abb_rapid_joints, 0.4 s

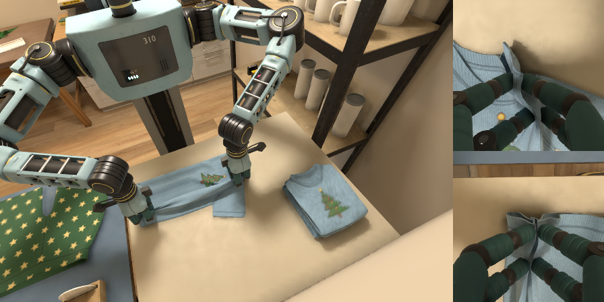R joints 72 48 -87 107 -105 84 63, 442 -174 35, 0 0 -100, -100 6 0, 1, tips 18 -1 129, 19 16 129, -19 9 129, -19 -7 128. L joints 98 35 -118 101 -88 66 60, 462 135 37, 0 0 -100, 100 -6 0, 0, tips 18 -2 130, 19 -18 129, -19 1 128, -19 18 129. Torso joints 652. Base. Camera 797 -22 643, -58 22 -78, 43 90 -7
T_ROB_R: MoveAbsJ [71.5,47.8,-86.6,107.3,-105.0,84.0,63.4], vmax, fine, tool0;
T_ROB_R: g_MoveTo 0.8;
T_ROB_R: Set_thumb [18.4,-1.1,129.3];
T_ROB_R: Set_index [18.6,15.9,129.3];
T_ROB_R: Set_middle [-18.6,9.4,128.5];
T_ROB_R: Set_ring [-18.6,-6.5,127.9];
T_ROB_L: MoveAbsJ [97.9,34.9,-117.5,100.6,-87.9,66.1,60.2], vmax, fine, tool0;
T_ROB_L: g_MoveTo 0.2;
T_ROB_L: Set_thumb [18.1,-1.9,129.6];
T_ROB_L: Set_index [18.6,-18.3,129.5];
T_ROB_L: Set_middle [-18.6,1.0,128.5];
T_ROB_L: Set_ring [-18.6,17.5,129.0];
Set_torso [651.9];
Set_base [0.0,0.0,0.0];

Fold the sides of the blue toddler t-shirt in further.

T_ROB_R: MoveAbsJ [73.4,49.4,-85.0,110.9,-102.9,86.9,64.8], vmax, fine, tool0;
T_ROB_R: g_MoveTo 0.0;
T_ROB_R: Set_thumb [18.4,23.6,111.6];
T_ROB_R: Set_index [18.6,-22.1,103.8];
T_ROB_R: Set_middle [-18.6,-24.6,103.4];
T_ROB_R: Set_ring [-18.6,26.1,102.8];
T_ROB_L: MoveAbsJ [101.1,36.7,-116.9,104.2,-86.0,68.3,61.2], vmax, fine, tool0;
T_ROB_L: g_MoveTo 0.0;
T_ROB_L: Set_thumb [18.3,-26.9,110.6];
T_ROB_L: Set_index [18.6,20.4,105.3];
T_ROB_L: Set_middle [-18.6,33.6,99.6];
T_ROB_L: Set_ring [-18.6,-17.9,107.0];
